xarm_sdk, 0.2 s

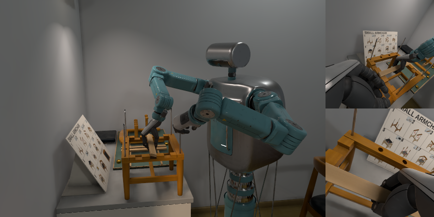R 495 -7 935, -18 27 -95, 85 -45 -29, 0, tips 15 44 122, 24 56 124, 6 55 124. L 457 286 1110, -58 -59 -57, -80 54 25, 8, tips 15 -35 124, 24 -58 125, 6 -59 125. Base. Camera 867 1101 1387, -34 -91 -22, -93 36 -1
right.set_servo_cartesian([495.4, -6.9, 934.7, -162.9, -8.4, 59.7])
right.set_gripper_position(0)
right.move_thumb(15.5, 44.0, 122.0)
right.move_index(23.6, 55.8, 124.2)
right.move_middle(5.7, 55.2, 123.9)
left.set_servo_cartesian([456.8, 285.7, 1110.3, 155.9, -51.5, -105.0])
left.set_gripper_position(70)
left.move_thumb(14.9, -35.3, 124.3)
left.move_index(23.8, -57.8, 125.2)
left.move_middle(6.0, -58.6, 124.8)
base.move(0.0, 0.0, 0.0)

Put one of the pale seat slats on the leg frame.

right.set_servo_cartesian([492.5, -6.0, 933.1, -157.6, -7.5, 59.0])
right.move_thumb(15.2, 44.8, 122.2)
right.move_index(23.4, 54.5, 123.8)
right.move_middle(5.7, 55.1, 124.0)
left.set_gripper_position(68)
left.move_thumb(14.8, -34.9, 124.5)
left.move_index(23.9, -58.0, 125.2)
left.move_middle(6.0, -58.8, 124.9)
base.move(0.0, -0.2, 0.0)
